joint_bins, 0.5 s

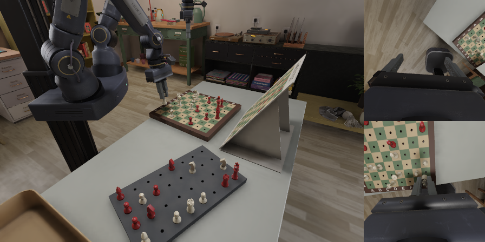R joints -40 36 -26 122 -28 29 79, 394 -130 115, 14 -11 -98, -60 -80 0, 14. L joints 1 24 -3 79 -19 76 0, 504 309 289, 0 0 -100, 0 -100 0, 110. Torso joints 507. Base. Camera 492 -877 468, -3 84 -55, 100 2 -2

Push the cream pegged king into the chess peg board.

118 154 131 123 133 114 145 0 128 128 128 128 128 128 128 255 128 128 128 128
